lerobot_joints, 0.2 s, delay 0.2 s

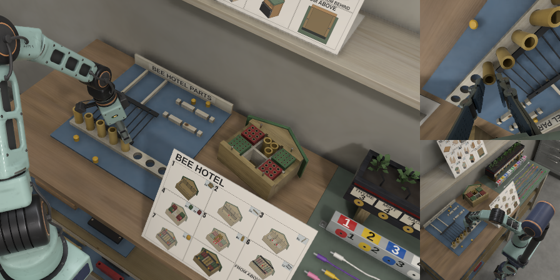R joints -51 38 -36 114 24 27 34, 498 126 101, 20 -12 -97, 54 84 0, 27. Torso joints 448. Base. Camera -168 -488 1201, 57 27 -78, 53 -84 9
{"j1.pos": -50.9, "j2.pos": 38.2, "j3.pos": -36.5, "j4.pos": 114.4, "j5.pos": 24.0, "j6.pos": 26.8, "j7.pos": 34.0, "grip.pos": 19, "t1.pos": 447.7, "forward.pos": 0.0, "left.pos": 0.0, "turn_left.pos": 0.0}

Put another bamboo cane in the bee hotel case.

{"j1.pos": -51.5, "j2.pos": 37.4, "j3.pos": -37.3, "j4.pos": 114.4, "j5.pos": 23.4, "j6.pos": 27.6, "j7.pos": 34.4, "grip.pos": 12, "t1.pos": 447.8, "forward.pos": 0.0, "left.pos": -0.2, "turn_left.pos": 0.0}
